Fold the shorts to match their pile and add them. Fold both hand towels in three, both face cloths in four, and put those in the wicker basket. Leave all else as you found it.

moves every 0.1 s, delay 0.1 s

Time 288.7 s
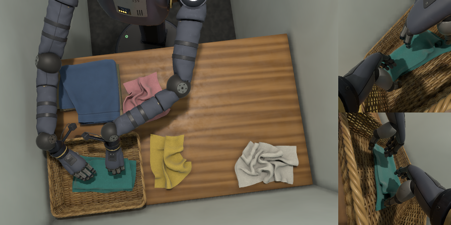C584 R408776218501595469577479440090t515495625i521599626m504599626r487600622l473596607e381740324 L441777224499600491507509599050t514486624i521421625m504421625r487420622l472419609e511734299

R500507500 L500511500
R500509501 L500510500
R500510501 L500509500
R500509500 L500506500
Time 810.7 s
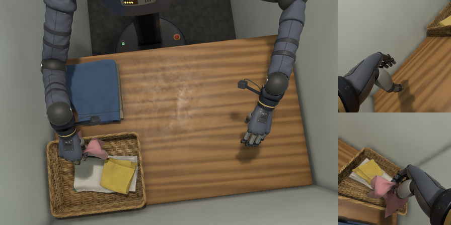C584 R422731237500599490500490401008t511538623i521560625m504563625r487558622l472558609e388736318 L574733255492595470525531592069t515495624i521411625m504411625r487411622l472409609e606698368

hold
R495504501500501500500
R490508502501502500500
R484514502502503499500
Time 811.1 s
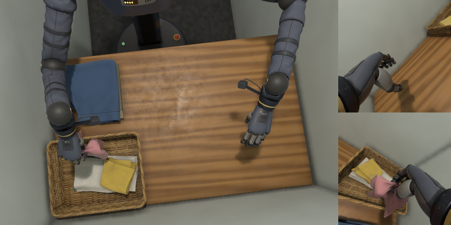C584 R421732237500600490499490400008t511538623i521559625m504563625r487558622l472558609e387736318 L574733255492595470525531592069t515495624i521411625m504411625r487411622l472409609e606698368

R481518502502503499500
R481522501503504500500
R484524499503504500500
R490525497502503500500
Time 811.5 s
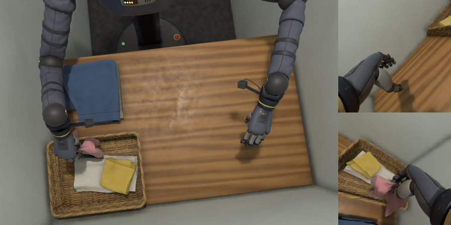C584 R413740238500600494494494400008t510538623i521559625m504562625r487558622l472558609e384739322 L574733255492595470525531592069t515495624i521411625m504411625r487411622l472409609e606698368

R495525495l500499500
R498523492501500500500
R498521490501500500500
R498516487
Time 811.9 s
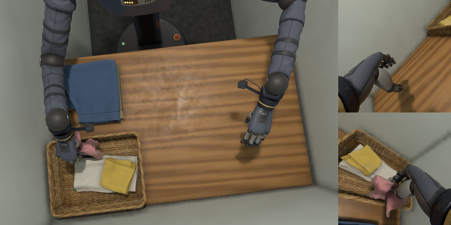C584 R411751235500600496493496400008t510538623i521559625m504562625r487558622l472557609e383742325 L574733255492595470525531592069t515495624i521411625m504411625r487411622l472409609e606698368

R498511485
R497506483
R497505482
R497505482
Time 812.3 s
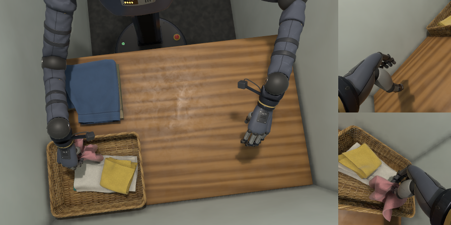C584 R410755228500600497493497400008t510538623i521559625m504562625r487558622l472557609e385741323 L574733255492595470525531592069t515495624i521411625m504411625r487411622l472409609e606698368

R497506483
R497505483
R497506483498501500500
R497506483497501501500
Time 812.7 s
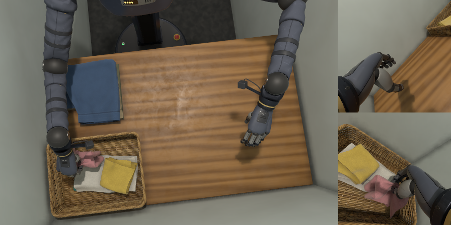C584 R409758221500600496493496400008t510538623i521559625m504562625r487558622l472557609e388738319 L574733255492595470525531592069t515495624i521411625m504411625r487411622l472409609e606698368

R497506483
R497505483498501500500
R496505483497501500500
R497504486
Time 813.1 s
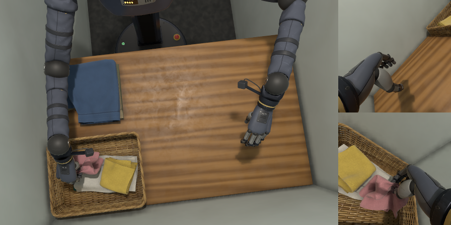C584 R407760213500600493492493401008t510538623i521559625m504562625r487558622l472557609e391736316 L574733255492595470525531592069t515495624i521411625m504411625r487411622l472409609e606698368

R498502490498501500500
R499501495
hold
hold
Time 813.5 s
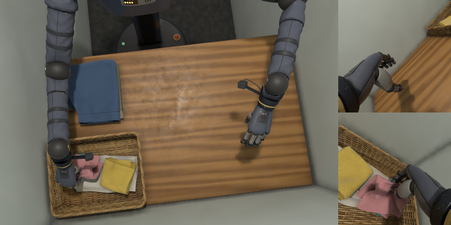C584 R406761209499600491491491401008t510538623i521559625m504562625r487558622l472557609e393734314 L574733255492595470525531592069t515495624i521411625m504411625r487411622l472409609e606698368

hold
R499501498
R499503495
R499504492499501500500
R499506490498501500500
R498507489498501501500i500492498
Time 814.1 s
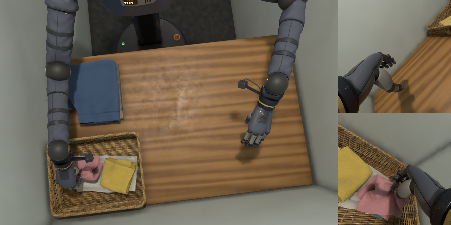C584 R406763207500600491491491401008t510538623i521559625m504562625r487558622l472557609e394733313 L574733255492595470525531592069t515495624i521411625m504411625r487411622l472409609e606698368

R498507490498501501500
R498507490498501500500t506514495
R499508490498500500500r500497499
R499508490497500500500i499492497m500494498
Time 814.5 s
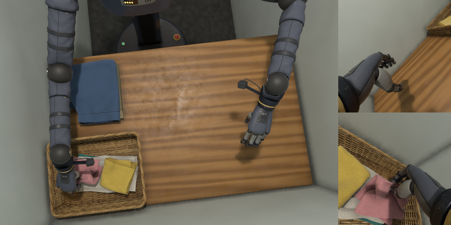C584 R405766203499599488489488401008t511538623i522559625m504562625r487558622l472557609e396732311 L574733255492595470525531592069t515495624i521411625m504411625r487411622l472409609e606698368

R499509492
R499508494498501500500
R499506495498500501500
hold
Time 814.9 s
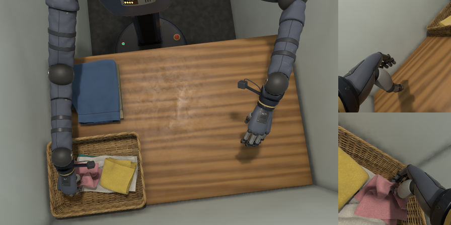C584 R405769199499599486489486402008t511538623i521559625m504562626r487557622l472557609e398730309 L574733255492595470525531592069t515495624i521411625m504411625r487411622l472409609e606698368

hold
hold
R500500500
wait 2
R500494502499501500500
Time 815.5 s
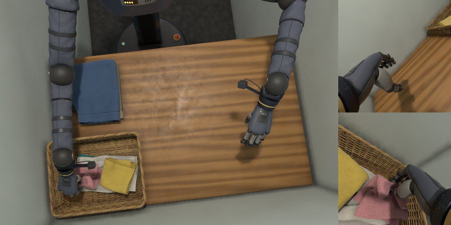C584 R405770198498599485490485402008t511538623i521559625m504562626r487557622l472557609e399730309 L574733255492595470525531592069t515495624i521411625m504411625r487411622l472409609e606698368

R500487504498501500500
R500480505497500500500
R501475505496500500500
R501472503494500500500
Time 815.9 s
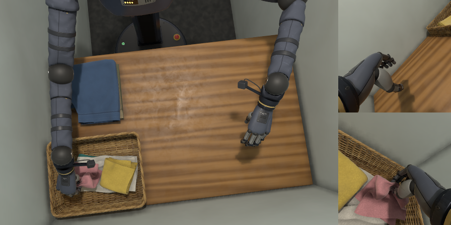C584 R405765199498598482489482402008t511538623i521559625m504562626r487557622l472557609e397732311 L574733255492595470525531592069t515495624i521411625m504411625r487411622l472409609e606698368

R501472501492500501500
R501472499491500501500i499491497
R501473497490500501500
R502477495489500501500
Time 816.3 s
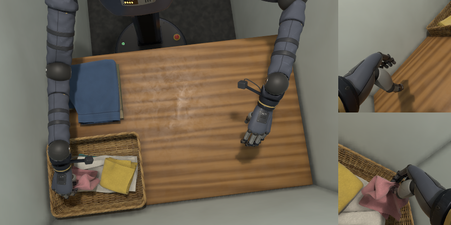C584 R406753200497596471490471405007t511539623i521559625m504562626r487557622l472557609e394734313 L574733255492595470525531592069t515495624i521411625m504411625r487411622l472409609e606698368

R503483493487500501500
R503490488487500501500
R503495484487500501500
R502498484489500501500
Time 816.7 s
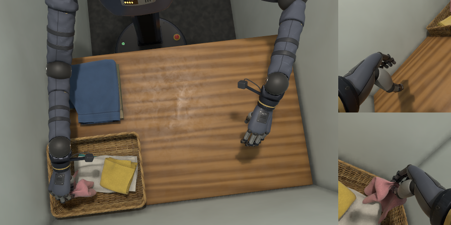C584 R406745196495589455491455411007t511539622i521560626m504563626r487557622l472557609e394735314 L574733255492595470525531592069t515495624i521411625m504411625r487411622l472409609e606698368

R502500487492500501500
R501500493
hold
R499499500
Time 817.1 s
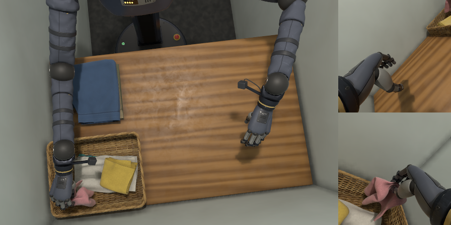C584 R407745190494583445491445417007t511539622i521560626m504563626r487557622l472557609e397735313 L574733255492595470525531592069t515495624i521411625m504411625r487411622l472409609e606698368

hold
hold
hold
hold
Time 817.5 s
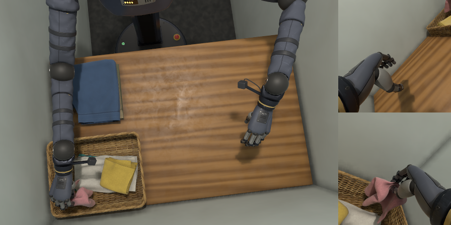C584 R407745190494583445491445417007t511539622i521560626m504563626r487557622l472557609e397735313 L574733255492595470525531592069t515495624i521411625m504411625r487411622l472409609e606698368

hold
hold
hold
hold
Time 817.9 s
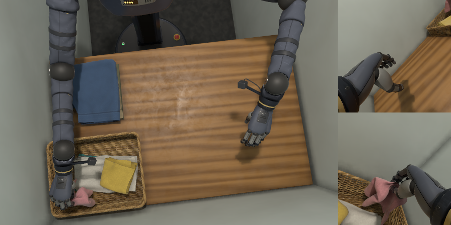C584 R407745190494583445491445417007t511539622i521560626m504563626r487557622l472557609e397735313 L574733255492595470525531592069t515495624i521411625m504411625r487411622l472409609e606698368

hold
hold
hold
hold
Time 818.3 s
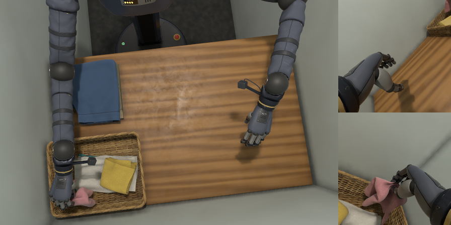C584 R407745190494583445491445417007t511539622i521560626m504563626r487557622l472557609e397735313 L574733255492595470525531592069t515495624i521411625m504411625r487411622l472409609e606698368

hold
hold
hold
hold
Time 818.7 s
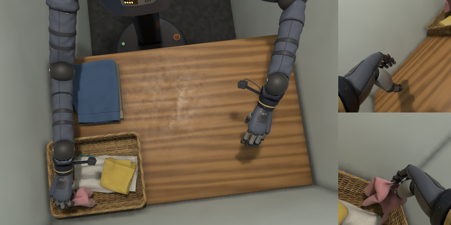C584 R407745190494583445491445417007t511539622i521560626m504563626r487557622l472557609e397735313 L574733255492595470525531592069t515495624i521411625m504411625r487411622l472409609e606698368

hold
hold
hold
hold
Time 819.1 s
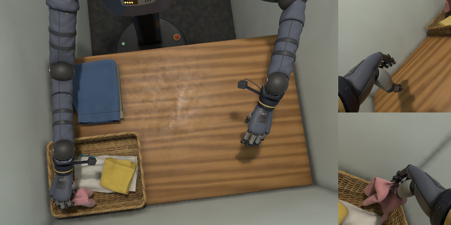C584 R407745190494583445491445417007t511539622i521560626m504563626r487557622l472557609e397735313 L574733255492595470525531592069t515495624i521411625m504411625r487411622l472409609e606698368

hold
hold
hold
R500492504
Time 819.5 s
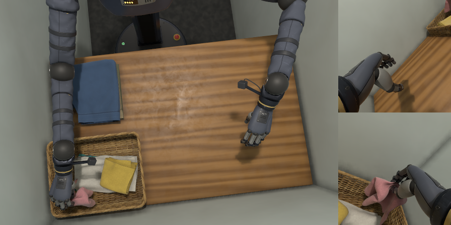C584 R407745190494583445491445417007t511539622i521560626m504563626r487557622l472557609e397735313 L574733255492595470525531592069t515495624i521411625m504411625r487411622l472409609e606698368

R500484508500499500500
R504475514501497500500e486498503
R510471519503496500500
R518473522503496500500
